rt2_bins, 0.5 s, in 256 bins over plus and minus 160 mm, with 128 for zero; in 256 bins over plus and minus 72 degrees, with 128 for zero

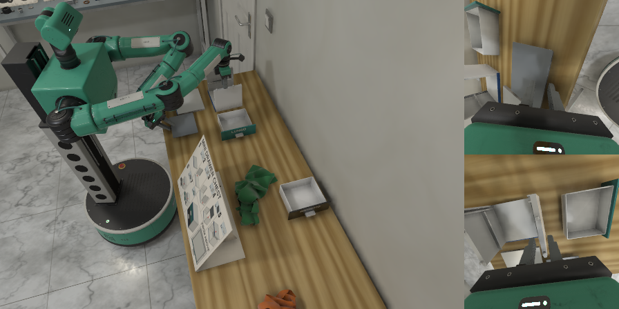R 665 173 168, 0 0 -100, 27 -96 0, 25. L 380 28 30, 63 15 -77, -74 -19 -64, 26. Base. Camera 718 -1082 1148, -2 63 -78, 100 -2 -4

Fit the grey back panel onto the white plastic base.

0 128 128 128 128 128 128 196 128 128 124 128 128 128 194 128 128 128
